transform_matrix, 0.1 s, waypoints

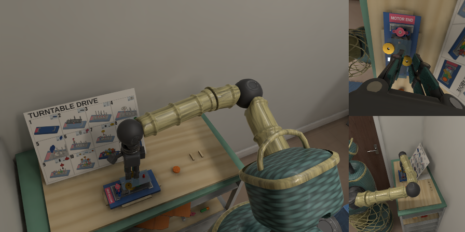R 530 207 108, 0 0 -100, 99 -14 0, 22. Camera -80 359 1059, 63 -32 -71, -37 -92 8
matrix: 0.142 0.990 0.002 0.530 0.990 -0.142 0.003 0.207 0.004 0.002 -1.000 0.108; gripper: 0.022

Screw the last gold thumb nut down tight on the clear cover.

matrix: 0.839 0.545 0.000 0.530 0.545 -0.839 0.002 0.207 0.001 -0.002 -1.000 0.108; gripper: 0.013
